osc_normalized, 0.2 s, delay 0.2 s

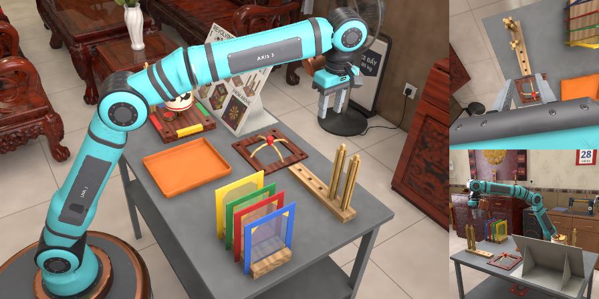R 660 -547 311, 0 1 -100, -95 32 0, 43. Base. Camera -209 -936 918, 58 51 -63, 65 -76 -1

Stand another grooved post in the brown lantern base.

[-0.012, -0.072, -0.116, 0.000, 0.000, 0.000, 0.23, 0.000, 0.000, 0.000]
